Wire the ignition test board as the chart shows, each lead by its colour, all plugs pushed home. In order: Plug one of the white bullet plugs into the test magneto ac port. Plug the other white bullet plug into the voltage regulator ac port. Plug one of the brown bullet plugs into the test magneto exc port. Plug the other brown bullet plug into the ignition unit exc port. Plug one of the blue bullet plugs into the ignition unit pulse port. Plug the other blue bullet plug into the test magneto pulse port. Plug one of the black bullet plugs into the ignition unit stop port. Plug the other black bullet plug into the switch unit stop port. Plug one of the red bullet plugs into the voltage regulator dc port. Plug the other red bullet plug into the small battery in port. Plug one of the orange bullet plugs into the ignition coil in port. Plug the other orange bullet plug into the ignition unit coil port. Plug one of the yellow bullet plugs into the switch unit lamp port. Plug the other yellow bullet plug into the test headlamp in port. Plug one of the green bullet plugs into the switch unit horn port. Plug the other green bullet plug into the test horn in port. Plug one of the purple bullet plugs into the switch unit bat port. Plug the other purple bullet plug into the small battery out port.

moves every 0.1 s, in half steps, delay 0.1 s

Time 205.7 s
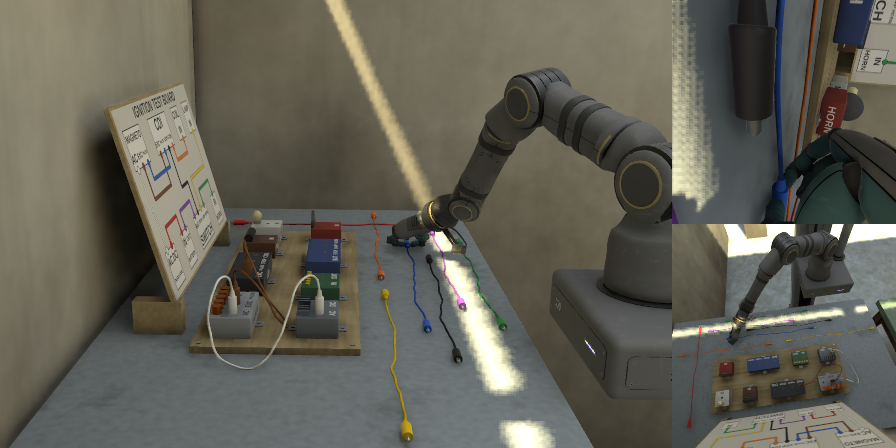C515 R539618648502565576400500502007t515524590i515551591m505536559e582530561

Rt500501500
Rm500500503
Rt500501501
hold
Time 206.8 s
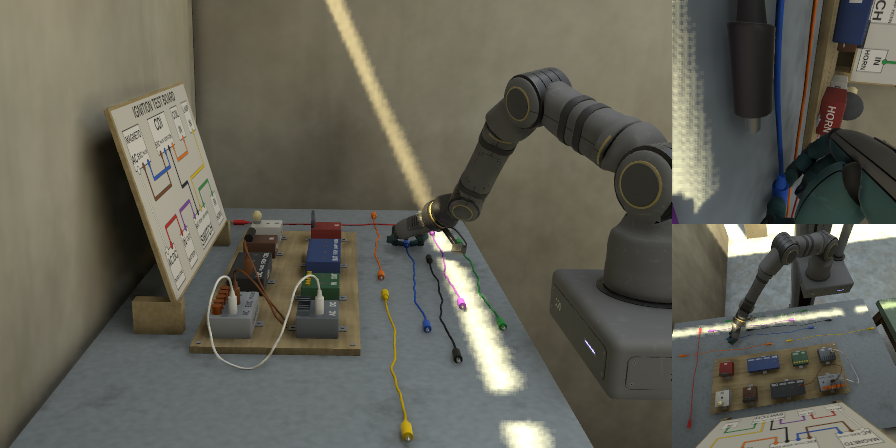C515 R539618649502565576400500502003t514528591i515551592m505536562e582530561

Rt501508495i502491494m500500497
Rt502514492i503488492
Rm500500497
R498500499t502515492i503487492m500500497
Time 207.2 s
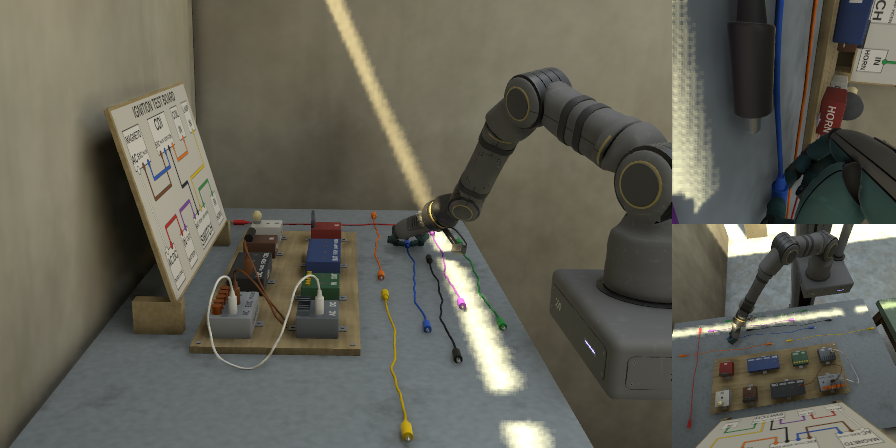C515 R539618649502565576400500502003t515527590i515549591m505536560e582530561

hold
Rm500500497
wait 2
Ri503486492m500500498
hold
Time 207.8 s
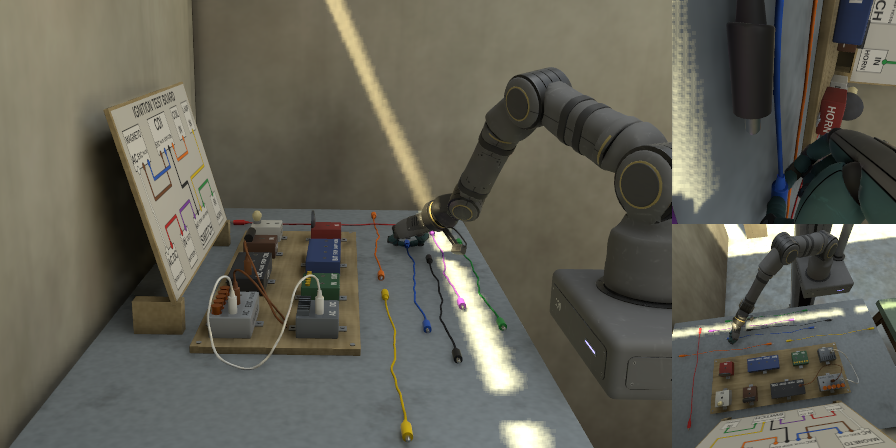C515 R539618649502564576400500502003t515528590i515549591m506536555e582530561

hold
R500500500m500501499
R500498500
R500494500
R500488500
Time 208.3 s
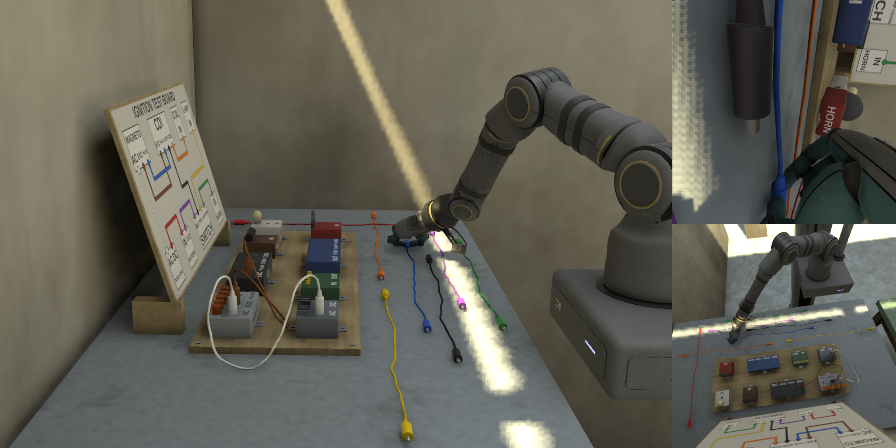C515 R539618648501565576400500502003t515527590i515549592m506537553e582530561

R500482500
R500476500
R498474499
R498474499
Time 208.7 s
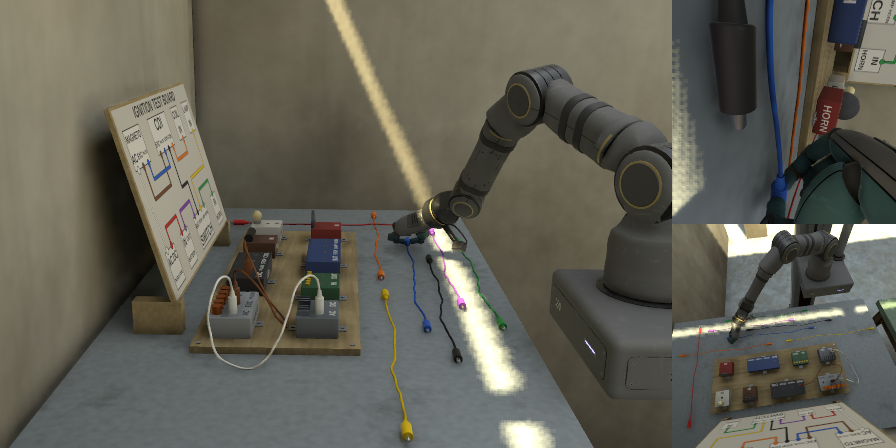C515 R539616648502565576400500502003t515527590i515548592m506537553e582529561

R498482499
hold
R500494500
hold
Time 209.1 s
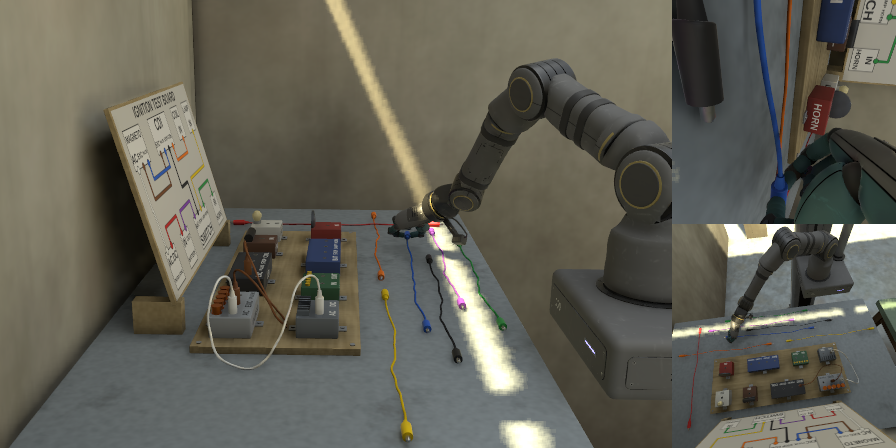C515 R539613648501564576400500502003t515527590i515548592m506537553e583527560

hold
hold
R494468494498502503500
R487436487493506507500
R480406480487512518500
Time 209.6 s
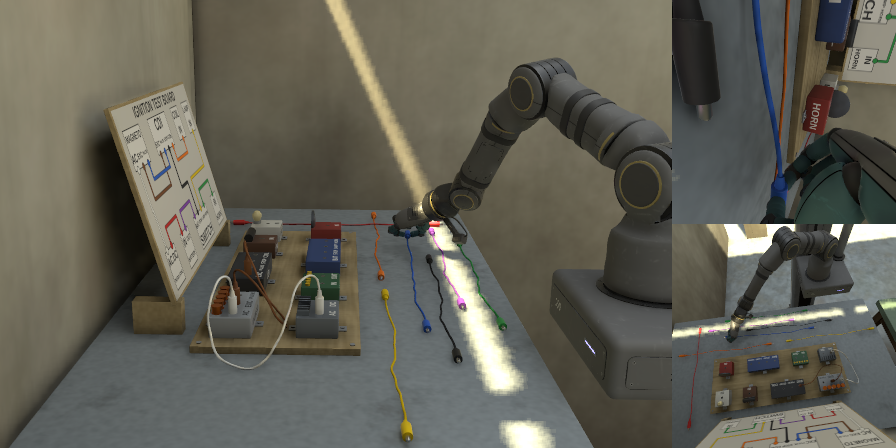C515 R539612648502565576400499503003t515527590i515548592m506537553e583526560

R474396474479518525500
R467398467472522532500
R459404460469526535500
R453414451466526535500
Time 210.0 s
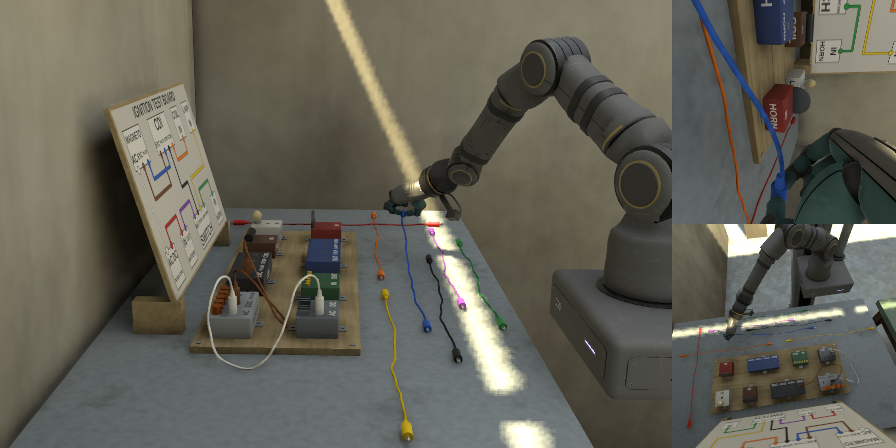C515 R535598645500571570401489511003t515527590i515548592m506537553e587516556

R444424443466526535500
R439440435465524537500
R434454429465524537500
R428468426463524536500
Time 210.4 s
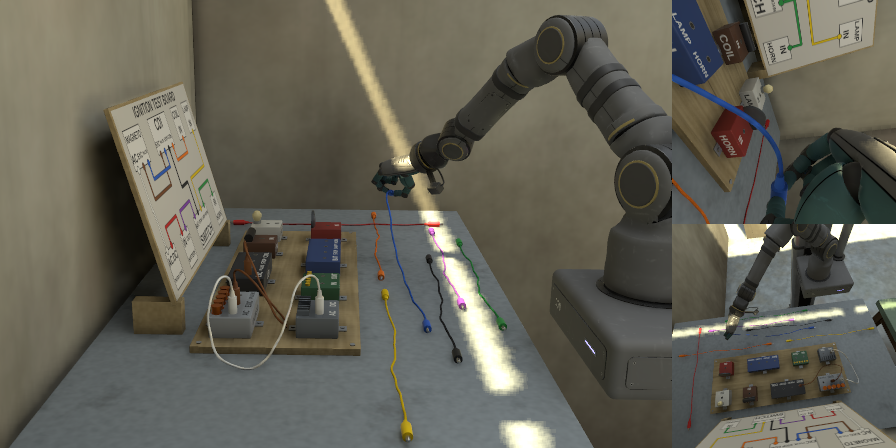C515 R528586637494582557407475527003t515527590i515548592m506537553e590509551

R428478423462524533500
R426486422462524533500
R424492421461524532500
R424496421461522532500
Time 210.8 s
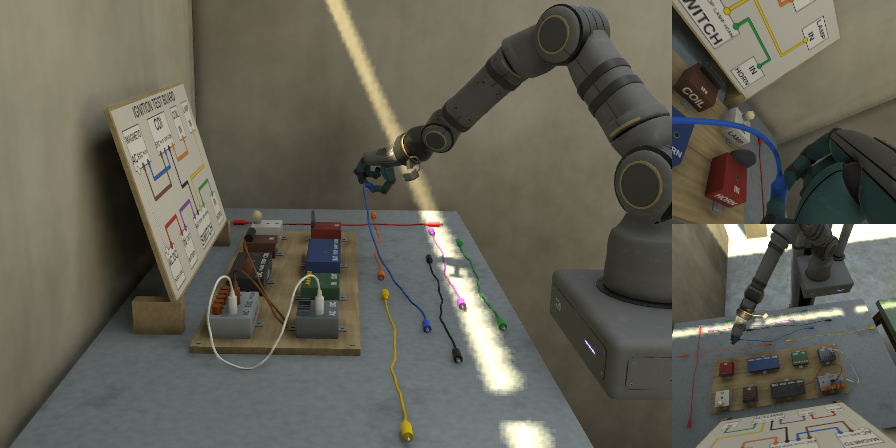C515 R517582625485590542417465544003t515527590i515548592m506537553e588505546

R425498424459522531500
R426500422459522531500
R426500422459522531500
R426500422457522530500
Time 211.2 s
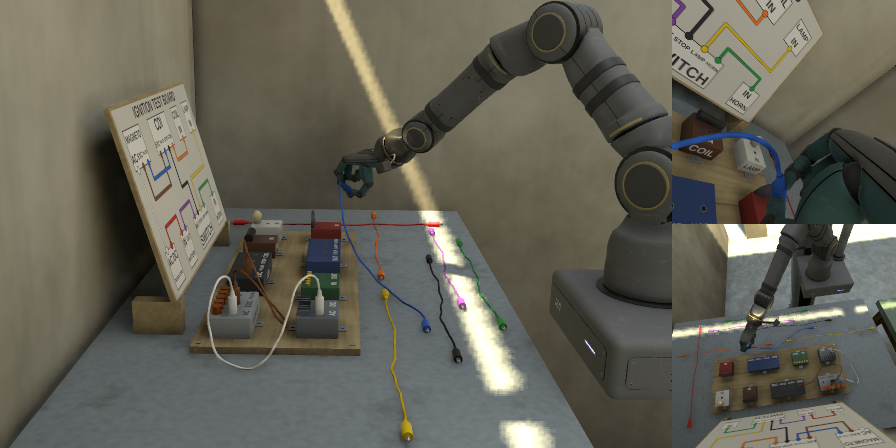C515 R505582613474593525430464561003t515527590i515548592m506537553e584504541

R426502422457522530500
R426504422456522529500
R426508422457522527500
R428510423455522526500
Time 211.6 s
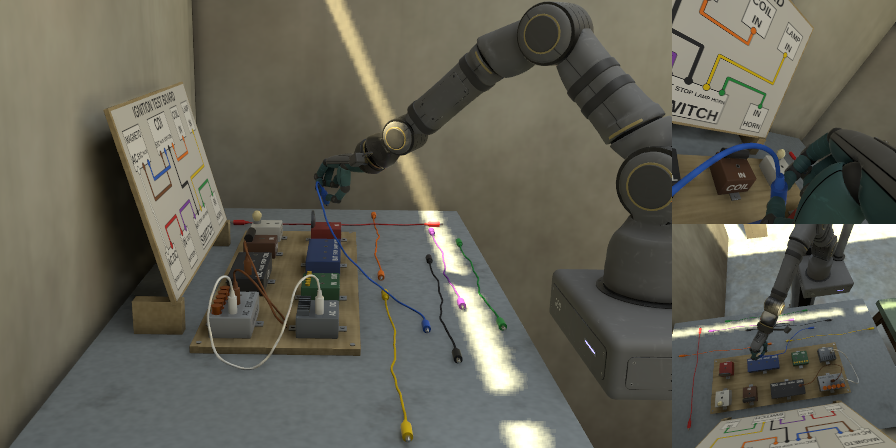C515 R494582600461592508443469576003t515527590i515548592m506537553e580505537

R430518424456522524500
R432530428454522523500
R436546433454520523500
R443564445458518521500
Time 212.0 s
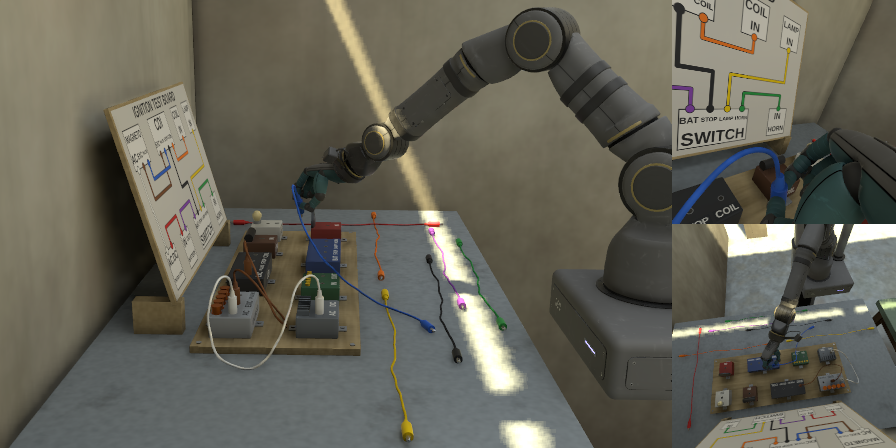C515 R483584588449586492456482588003t515527590i515548592m506537553e574507534

R451578454463516517500
R463572469
R474558481487506506500
hold
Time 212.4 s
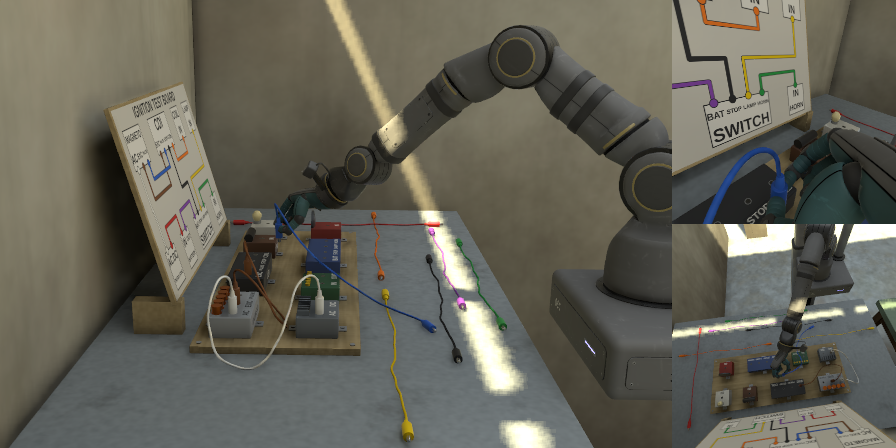C515 R474595580440578480465497594003t515527590i515548592m506537553e569514535

R493516496
hold
hold
hold
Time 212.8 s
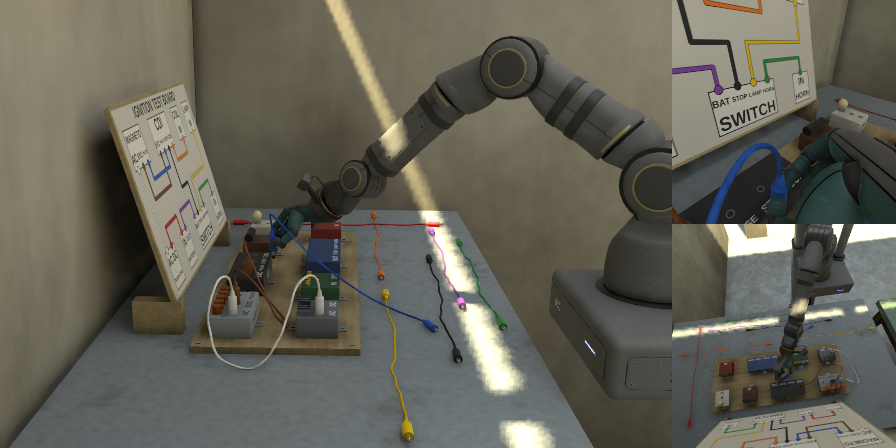C515 R472599579439576479466498594003t515527590i515548592m506537553e567517536

hold
hold
hold
hold
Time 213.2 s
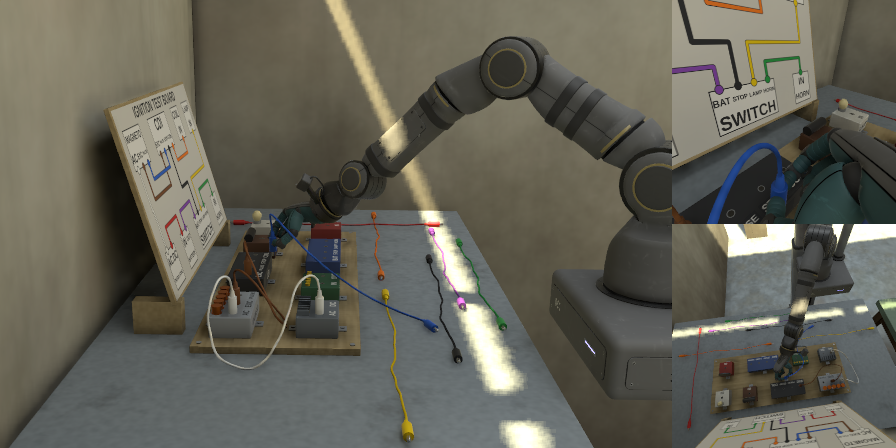C515 R472599579439577479466498594003t515527590i515548592m506537553e566517536

hold
R481502493498500499500
R461504483
R446508473
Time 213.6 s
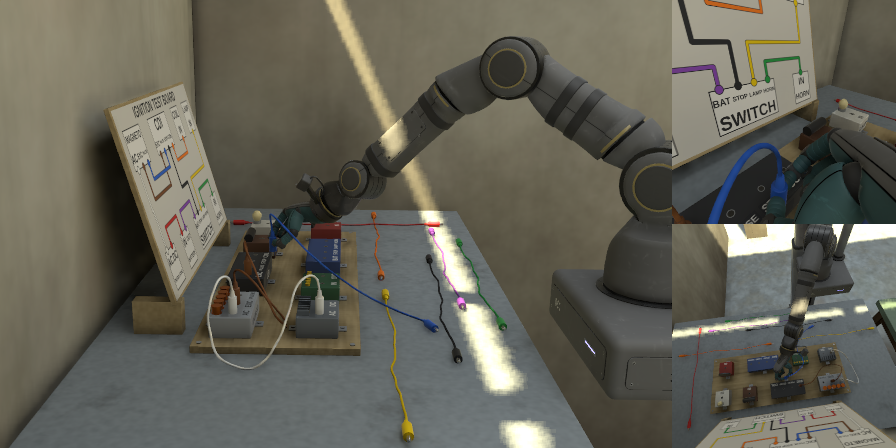C515 R472599579439577479466498594003t515527590i515548592m506537553e566517536

R444510469
R458514476
R474516486500502500500
R488516492
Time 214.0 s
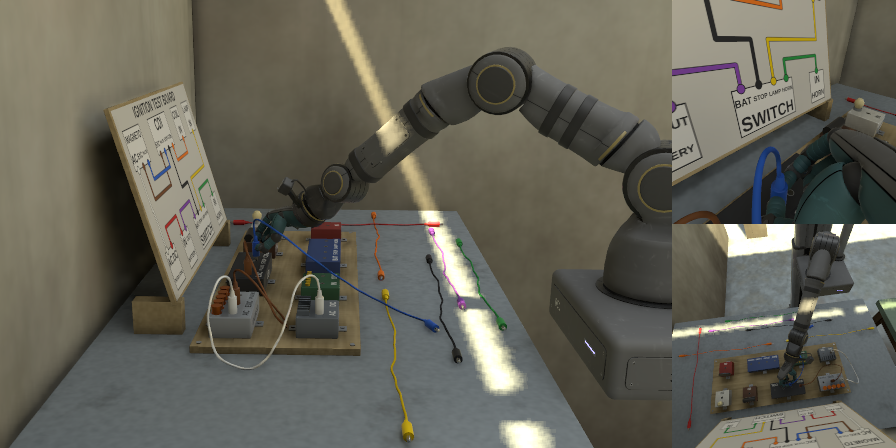C515 R464600575439577479466499594003t515527590i515548592m506537553e561522530

R495512497
R500508500
R500506500
hold
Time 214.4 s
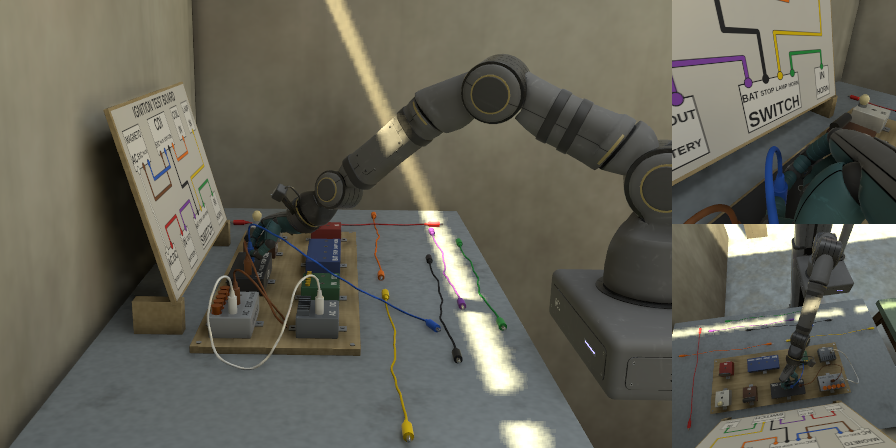C515 R463602574439577479467499594003t515527590i515548592m506537553e559524529

R500504500
hold
hold
hold
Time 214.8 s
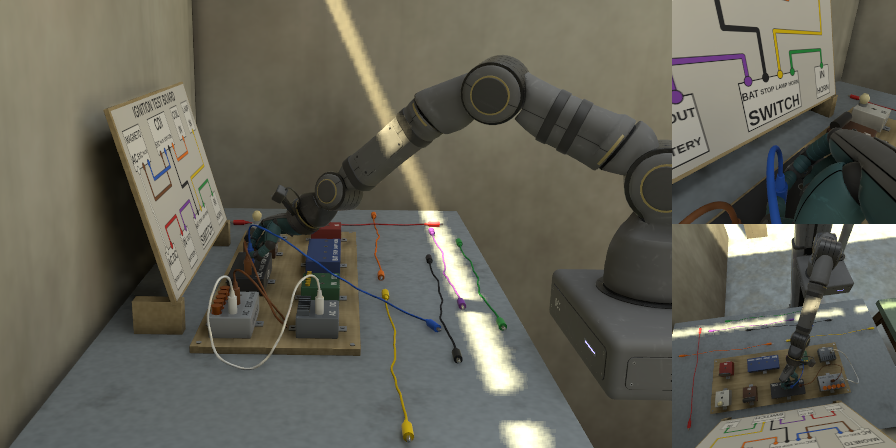C515 R463603574439577479467499594003t515527590i515548592m506537553e559524529

hold
hold
Rt501519489i504483487
Rt502520488i505482486
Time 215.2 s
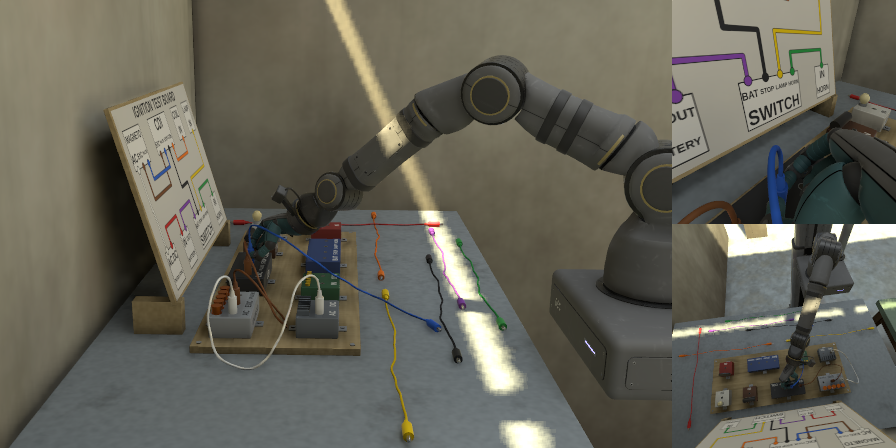C515 R463603574439577479467499594003t515527590i515548592m506537553e559524529

R500502500t502521488i505481486
R500506500
R500508500
R500510500
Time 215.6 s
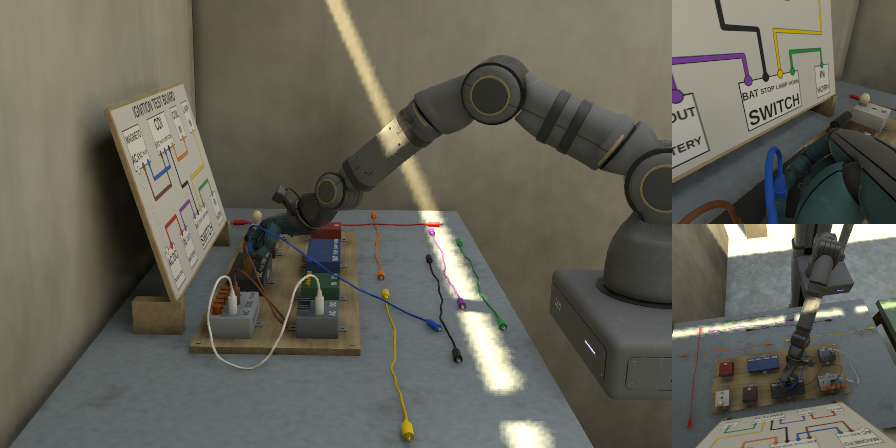C515 R463603574439577479467499594003t515528591i515549592m506537553e559524529

R500512500
R500512500
R500512500
hold
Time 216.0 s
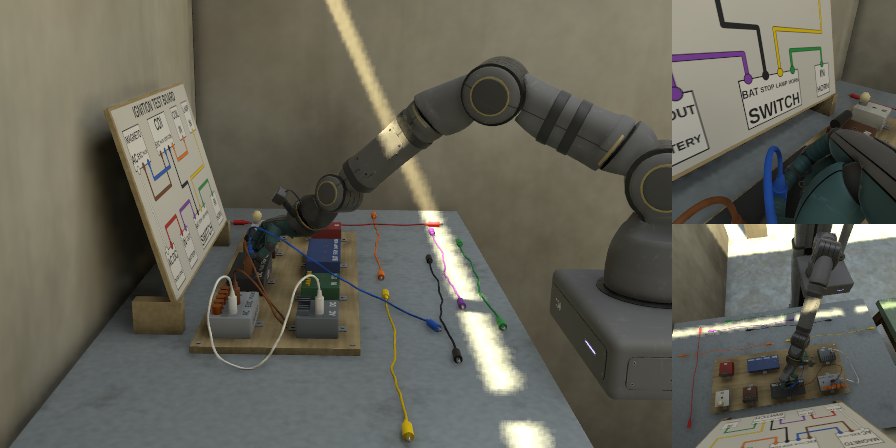C515 R463604574439577479467499594003t515528591i515549592m506537553e559525529

hold
R500506500t501516491i503484489
R499502502t500506497i501494497
R499500502t500499500i500501500
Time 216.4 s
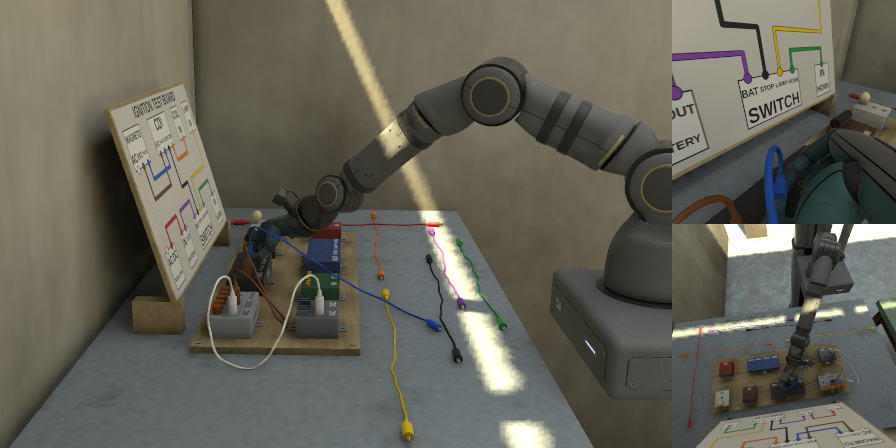C515 R463604574439577479467499594003t515528591i515549592m506537553e559525529

R499498502
R499494502505494489500t500498500i500502500
R499490502509486478500t500497500i500503500
R497486501516480467500t499496500i499504500
